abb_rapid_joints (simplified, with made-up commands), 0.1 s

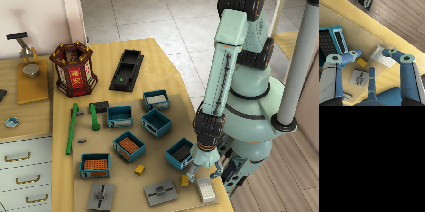R joints -50 28 124 -9 25 -32, 250 309 66, 0 -1 -100, -1 100 -1, 57, tips 0 -37 147, 31 18 147, -31 18 147. Torso joints 316. Base. Camera 524 940 1046, -14 -70 -70, -98 19 1
MoveAbsJ [-50.4,28.2,124.1,-9.2,25.5,-31.8], v10, fine, tool0;
g_MoveTo 56.7;
Set_thumb [0.0,-36.8,146.8];
Set_index [31.4,18.3,146.8];
Set_middle [-31.2,18.0,147.0];
Set_torso [315.7];
Set_base [0.0,0.0,0.0];

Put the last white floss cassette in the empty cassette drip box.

MoveAbsJ [-50.7,29.0,124.3,-9.6,24.6,-31.2], v40, fine, tool0;
g_MoveTo 57.2;
Set_thumb [0.0,-37.3,146.6];
Set_index [31.7,18.4,146.9];
Set_middle [-31.4,18.3,147.0];
Set_base [0.0,-0.1,0.0];
